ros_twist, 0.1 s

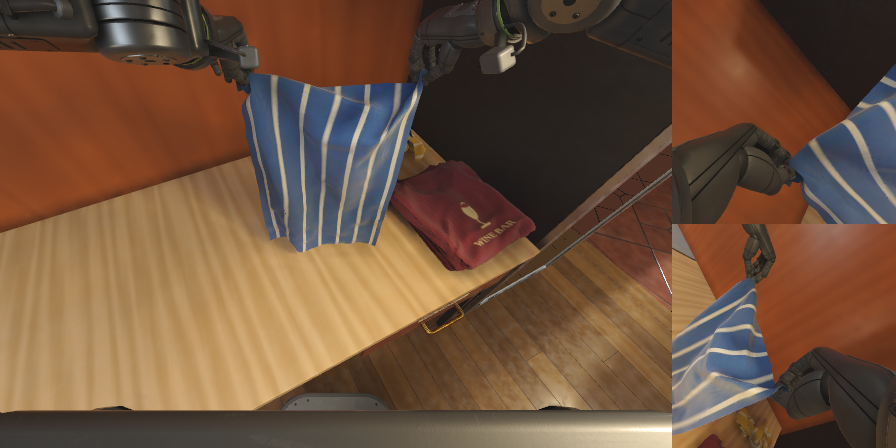R 548 -134 1258, 31 1 -95, 68 70 22, 0, tips 14 39 102, 18 50 106, 6 45 104, -11 42 102, -23 43 92. L 547 138 1257, 35 0 -94, -93 8 -35, 0, tips 14 -38 102, 19 -48 106, 7 -43 104, -11 -40 102, -23 -42 92. Base. Head 0 54. Camera 127 0 1474, 58 0 -81, 0 -100 0

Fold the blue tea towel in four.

right_twist: {linear: {x: 0.013, y: 0.004, z: 0.008}, angular: {x: -0.09, y: 0.05, z: 0.25}}
right_gripper: {position: 0.000}
right_thumb: {thumb_x: 0.000, thumb_y: 0.000, thumb_z: 0.000}
right_index: {index_x: 0.000, index_y: 0.000, index_z: 0.000}
right_middle: {middle_x: 0.000, middle_y: 0.000, middle_z: 0.000}
right_ring: {ring_x: 0.000, ring_y: 0.000, ring_z: 0.000}
right_little: {little_x: 0.000, little_y: 0.000, little_z: 0.000}
left_twist: {linear: {x: 0.013, y: 0.007, z: 0.002}, angular: {x: 0.00, y: 0.00, z: 0.00}}
left_gripper: {position: 0.000}
left_thumb: {thumb_x: 0.000, thumb_y: 0.000, thumb_z: 0.000}
left_index: {index_x: 0.000, index_y: 0.000, index_z: 0.000}
left_middle: {middle_x: 0.000, middle_y: 0.000, middle_z: 0.000}
left_ring: {ring_x: 0.000, ring_y: 0.000, ring_z: 0.000}
left_little: {little_x: 0.000, little_y: 0.000, little_z: 0.000}
cmd_vel: {linear: {x: 0.000, y: 0.000}, angular: {z: 0.00}}
head: {pan: 0.00, tilt: 0.00}
